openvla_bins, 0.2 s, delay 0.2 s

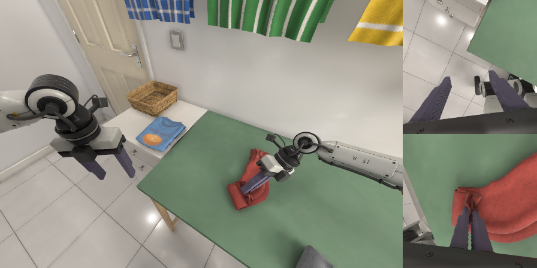R 166 207 545, -54 70 46, 79 25 56, 6. L -253 118 439, 0 71 71, 100 -5 5, 76. Base. Head 0 45. Camera 1341, 0 -71 -71

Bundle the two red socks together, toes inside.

132 127 129 131 135 118 42 128 128 128 128 128 128 152 128 128 128 128 128
